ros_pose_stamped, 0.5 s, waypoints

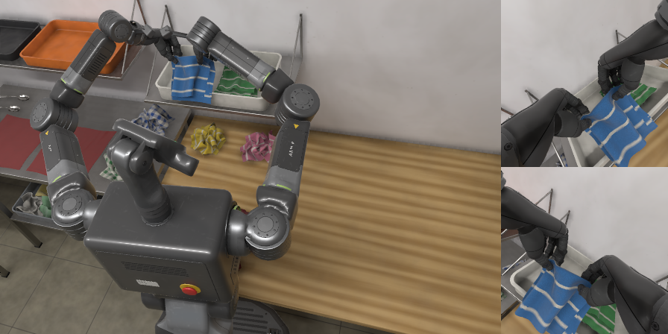R 579 65 494, 7 25 -97, 99 7 9, 0, tips 18 46 122, 21 61 126, 4 59 125, -12 52 121, -27 56 109. L 588 153 494, -1 -26 -97, -93 36 -9, 0, tips 17 -44 124, 22 -60 127, 4 -56 126, -12 -49 122, -28 -51 109. Base. Camera -437 -342 1293, 60 18 -78, 17 -98 -10
right_pose: {position: {x: 0.5788, y: 0.0651, z: 0.4944}, orientation: {x: -0.671, y: -0.730, z: -0.116, w: 0.058}}
right_gripper: {position: 0.0000}
right_thumb: {thumb_x: 0.0180, thumb_y: 0.0461, thumb_z: 0.1217}
right_index: {index_x: 0.0213, index_y: 0.0614, index_z: 0.1257}
right_middle: {middle_x: 0.0038, middle_y: 0.0588, middle_z: 0.1250}
right_ring: {ring_x: -0.0124, ring_y: 0.0519, ring_z: 0.1209}
right_little: {little_x: -0.0274, little_y: 0.0561, little_z: 0.1090}
left_pose: {position: {x: 0.5876, y: 0.1528, z: 0.4938}, orientation: {x: 0.556, y: -0.821, z: 0.105, w: 0.076}}
left_gripper: {position: 0.0000}
left_thumb: {thumb_x: 0.0166, thumb_y: -0.0442, thumb_z: 0.1239}
left_index: {index_x: 0.0220, index_y: -0.0595, index_z: 0.1270}
left_middle: {middle_x: 0.0036, middle_y: -0.0562, middle_z: 0.1258}
left_ring: {ring_x: -0.0120, ring_y: -0.0493, ring_z: 0.1217}
left_little: {little_x: -0.0276, little_y: -0.0508, little_z: 0.1094}
base: {forward: 0.0000, left: 0.0000, turn_left: 0.000}

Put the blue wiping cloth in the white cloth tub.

right_pose: {position: {x: 0.6440, y: 0.0586, z: 0.4451}, orientation: {x: -0.673, y: -0.730, z: -0.100, w: 0.070}}
right_thumb: {thumb_x: 0.0170, thumb_y: 0.0580, thumb_z: 0.1165}
right_index: {index_x: 0.0200, index_y: 0.0494, index_z: 0.1213}
right_middle: {middle_x: 0.0044, middle_y: 0.0542, middle_z: 0.1228}
right_ring: {ring_x: -0.0124, ring_y: 0.0518, ring_z: 0.1209}
right_little: {little_x: -0.0273, little_y: 0.0561, little_z: 0.1090}
left_pose: {position: {x: 0.6529, y: 0.1474, z: 0.4449}, orientation: {x: 0.560, y: -0.819, z: 0.090, w: 0.086}}
left_thumb: {thumb_x: 0.0173, thumb_y: -0.0642, thumb_z: 0.1149}
left_index: {index_x: 0.0202, index_y: -0.0425, index_z: 0.1209}
left_middle: {middle_x: 0.0042, middle_y: -0.0492, middle_z: 0.1222}
left_ring: {ring_x: -0.0120, ring_y: -0.0492, ring_z: 0.1217}
